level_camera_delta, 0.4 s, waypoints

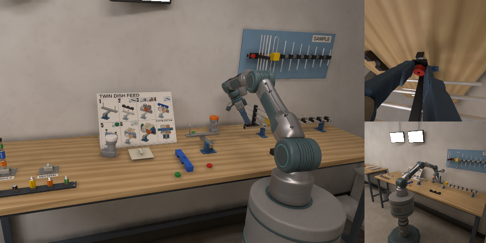R 431 530 1598, 52 85 -5, 8 1 100, 26. Base. Camera 631, 2 33 94, 100 -5 0

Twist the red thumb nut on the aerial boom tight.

R507501501502526498510 B500500500
